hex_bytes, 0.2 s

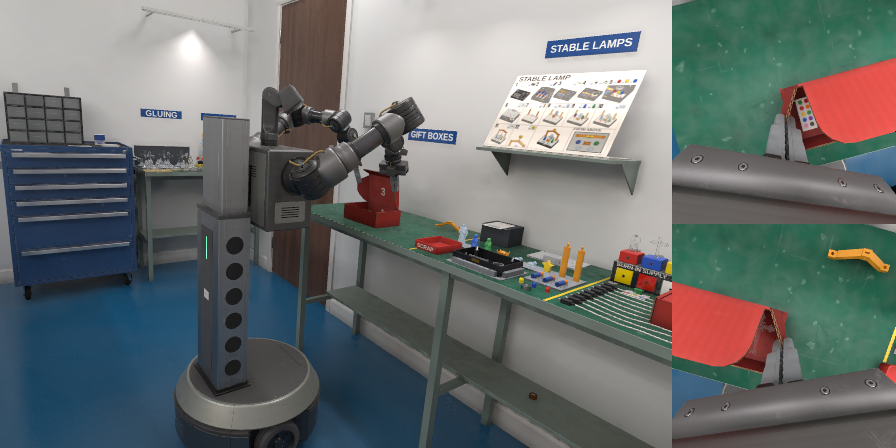R 266 251 1786, 20 94 28, 90 -6 -44, 2. L 124 251 1979, 33 94 10, 16 5 -99, 2. Base. Camera 418, 2 23 97, 100 -7 0

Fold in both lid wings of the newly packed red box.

7EE79A7FE7738399BCFFF7F3869807895830644FFF800800800
